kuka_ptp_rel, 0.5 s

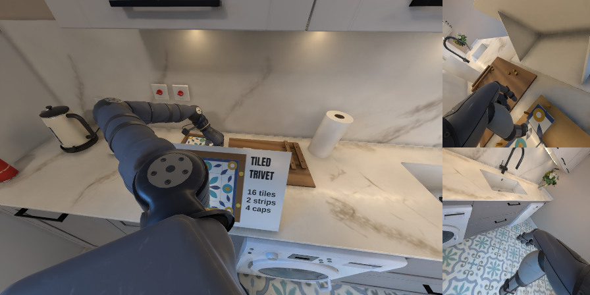R joints 13 63 27 121 68 -103 16, 424 -439 278, 0 0 -100, 100 0 0, 96, tips 15 -12 123, 21 106 124, 4 106 125, -13 107 122, -28 104 102. L joints 88 113 -111 91 132 -60 -93, 274 576 63, 3 2 -100, -64 77 0, 34, tips 15 -13 124, 15 -81 125, 6 -43 74, -10 -40 66, -21 -39 59. Torso joints 822. Base. Head 66 43. Camera 83 75 598, 30 67 -68, 91 -41 0

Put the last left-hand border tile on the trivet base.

R: PTP_REL {A1 -0.03, A2 -0.02, A3 0.05, A4 -0.01, A5 -0.01, A6 -0.01, A7 -0.04}
L: PTP_REL {A1 1.93, A2 -17.08, A3 -1.77, A4 -13.81, A5 3.42, A6 -12.48, A7 -21.13}
L: GRIP(35.2)
